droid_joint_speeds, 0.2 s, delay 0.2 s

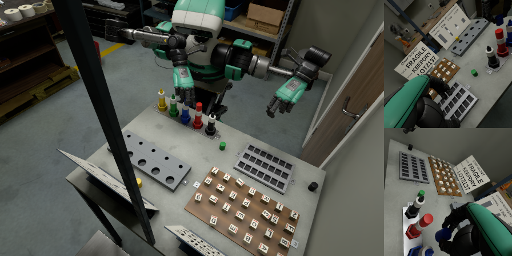R joints 133 24 -86 109 90 -70 50, 442 95 1025, 1 1 -100, 75 66 1, 18, tips 15 30 125, 24 64 125, 6 62 126, -10 41 58, -21 40 52. L joints 148 101 -87 109 107 -98 -10, 386 440 1063, 0 0 -100, -91 42 0, 47, tips 15 -16 125, 24 -78 126, 7 -77 125, -10 -40 66, -21 -39 60. Torso joints 138. Base. Camera 1084 399 1639, -61 -26 -75, -43 90 3

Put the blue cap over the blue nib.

[0.01, 0.07, 0.02, 0.12, 0.00, -0.02, 0.08, 0.97, 0.004, -0.001, -0.005, 0.000, 0.000, 0.000, 0.000, 0.000, 0.000, -0.005, 0.002, 0.000, 0.000, 0.000, 0.000, 0.00, 0.00, 0.00, 0.01, 0.00, 0.00, 0.01, 0.52, 0.000, 0.000, 0.000, 0.000, 0.000, 0.000, 0.000, 0.000, 0.000, 0.000, 0.000, 0.000, 0.000, 0.000, 0.000, 0.000, 0.000, 0.000, 0.00]
